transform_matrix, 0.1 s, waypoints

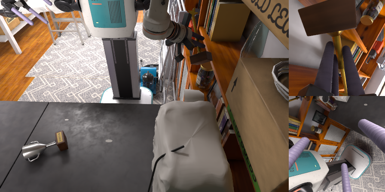R 376 -232 1212, 23 76 -60, 95 -32 -5, 116. L 466 447 1134, -42 75 -51, -38 -65 -65, 23. Camera 1183 264 1526, -71 -5 -70, -5 100 -2
right matrix: 0.233 0.946 0.225 0.376 0.560 -0.320 0.764 -0.232 0.795 -0.052 -0.604 1.212; gripper: 0.116
left matrix: 0.824 -0.385 -0.416 0.466 0.076 -0.652 0.754 0.447 -0.561 -0.653 -0.508 1.134; gripper: 0.023

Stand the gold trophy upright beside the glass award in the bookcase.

right matrix: 0.232 0.946 0.226 0.376 0.560 -0.320 0.764 -0.232 0.795 -0.051 -0.604 1.212
left matrix: 0.747 -0.516 -0.419 0.468 0.014 -0.618 0.786 0.473 -0.665 -0.593 -0.455 1.138; gripper: 0.013
